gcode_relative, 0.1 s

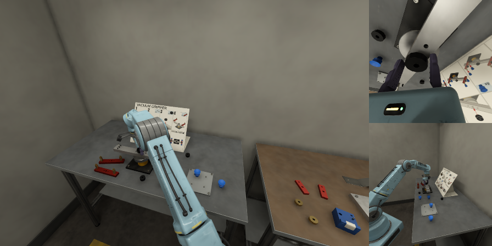R 707 -72 114, -1 0 -100, 99 -13 -1, 56. Base. Camera 11 128 665, 68 -54 -50, -62 -79 0

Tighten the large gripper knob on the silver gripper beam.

G91 G1 X-0.9 Y5.9 Z-0.3 A0.5 B0.2 C13.0 S55.7
